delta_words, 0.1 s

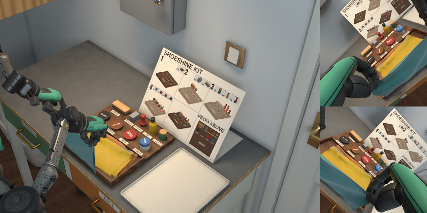R -220 985 980, 1 100 0, 57 -1 82, 0, tips 16 34 124, 22 47 124, 5 43 123, -10 43 56, -22 42 51. L -373 987 1106, -1 100 -1, -79 -1 -61, 0, tips 16 -49 122, 23 -62 124, 7 -60 124, -10 -43 56, -22 -42 51. Base. Camera 1172, 0 65 76, 100 -1 0

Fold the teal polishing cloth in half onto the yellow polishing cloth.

R left 2 down 9 near 6t502523491i498488494m499493495r500500500l501499501 L left 2 down 9 near 6t502482491i498509497m499510496r500500500l500500500 B500500500
